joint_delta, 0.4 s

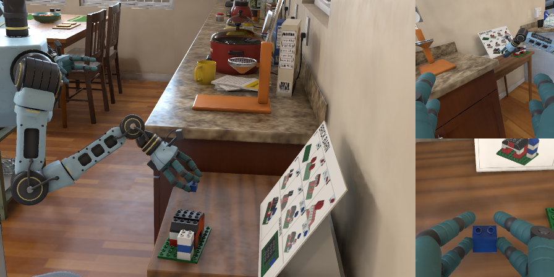R joints -17 8 6 135 -15 -76 120, 442 -366 74, 65 -41 -64, -54 -84 0, 20, tips 18 -18 132, 19 18 131, -19 21 132, -19 -22 132. L joints 30 128 -80 120 23 79 117, 283 340 242, 42 -91 -7, -89 -40 -21, 112, tips 19 66 131, 19 -66 131, -19 -66 131, -19 66 131. Torso joints 631. Base. Camera -76 -1573 682, 40 85 -35, 91 -41 3

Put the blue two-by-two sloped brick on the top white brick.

R362637758514948614275501t500499499i500501500m500486495r500514495 L500499500500500499500500 B500500500
